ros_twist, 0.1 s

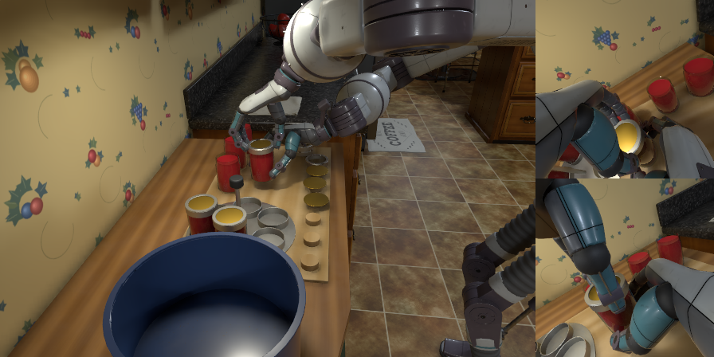R 696 257 65, 34 73 -60, 90 -43 -1, 58, tips 21 19 154, 29 97 155, 6 97 155. L 701 263 138, -2 1 -100, -94 -34 1, 59, tips 21 -18 153, 34 -97 154, 9 -98 155. Base. Camera 312 1083 551, 36 -79 -50, -92 -40 -4

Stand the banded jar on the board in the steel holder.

right_twist: {linear: {x: 0.000, y: 0.000, z: 0.000}, angular: {x: 0.00, y: 0.00, z: 0.00}}
right_gripper: {position: 0.043}
right_thumb: {thumb_x: 0.000, thumb_y: 0.000, thumb_z: 0.000}
right_index: {index_x: 0.000, index_y: 0.000, index_z: 0.000}
right_middle: {middle_x: 0.000, middle_y: 0.000, middle_z: 0.000}
left_twist: {linear: {x: 0.005, y: -0.004, z: -0.002}, angular: {x: 0.05, y: -0.07, z: -1.52}}
left_gripper: {position: 0.044}
left_thumb: {thumb_x: 0.000, thumb_y: 0.000, thumb_z: 0.000}
left_index: {index_x: 0.000, index_y: 0.000, index_z: 0.000}
left_middle: {middle_x: 0.000, middle_y: 0.000, middle_z: 0.000}
cmd_vel: {linear: {x: 0.000, y: 0.000}, angular: {z: 0.00}}
